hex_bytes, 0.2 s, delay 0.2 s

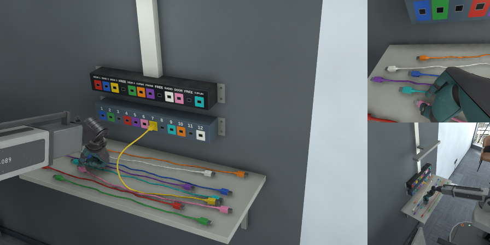R -387 793 1266, -68 73 10, 56 42 72, 2, tips 15 32 122, 16 63 122, 6 36 86, -9 31 79, -18 32 70. Base. Camera 820, -2 46 89, 100 5 0

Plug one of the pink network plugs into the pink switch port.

7F57D3819820803817F92800800800800800800800800800800800800800800800800800800
